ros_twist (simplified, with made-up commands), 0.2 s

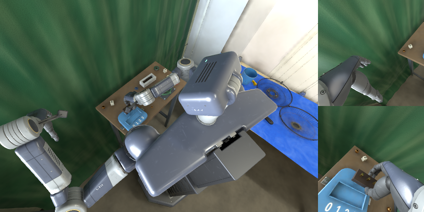R 416 106 91, 1 0 -100, 97 26 0, 32, tips 15 24 124, 23 71 125, 7 71 124, -9 41 57, -21 40 52. L 354 476 326, 0 0 -100, -100 0 0, 96, tips 15 12 123, 21 -106 124, 4 -106 125, -13 -107 122, -28 -104 102. Base. Camera -63 297 956, 39 -34 -86, -53 -84 9

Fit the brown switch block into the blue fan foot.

right_twist: {linear: {x: -0.169, y: 0.038, z: -0.039}, angular: {x: 0.03, y: 0.03, z: 0.12}}
right_gripper: {position: 0.017}
right_thumb: {thumb_x: 0.000, thumb_y: 0.000, thumb_z: 0.000}
right_index: {index_x: 0.000, index_y: 0.000, index_z: 0.000}
right_middle: {middle_x: 0.000, middle_y: 0.000, middle_z: 0.000}
right_ring: {ring_x: -0.002, ring_y: 0.004, ring_z: -0.005}
right_little: {little_x: -0.001, little_y: 0.003, little_z: -0.006}
left_twist: {linear: {x: 0.000, y: 0.000, z: 0.000}, angular: {x: 0.00, y: 0.00, z: 0.00}}
left_gripper: {position: 0.096}
left_thumb: {thumb_x: 0.000, thumb_y: 0.000, thumb_z: 0.000}
left_index: {index_x: 0.000, index_y: 0.000, index_z: 0.000}
left_middle: {middle_x: 0.000, middle_y: 0.000, middle_z: 0.000}
left_ring: {ring_x: 0.000, ring_y: 0.000, ring_z: 0.000}
left_little: {little_x: 0.000, little_y: 0.000, little_z: 0.000}
cmd_vel: {linear: {x: 0.000, y: 0.000}, angular: {z: 0.00}}
